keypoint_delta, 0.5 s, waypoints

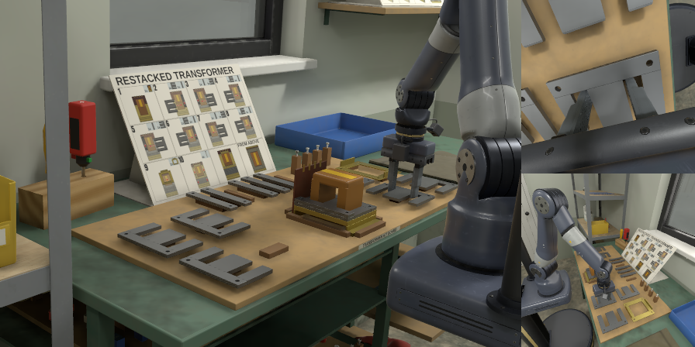R 356 460 1514, 0 100 0, 77 0 -64, 47. Base. Camera 1375, 2 28 96, 100 -6 0

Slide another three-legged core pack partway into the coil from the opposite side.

R499491500511501491491500508 B500500500
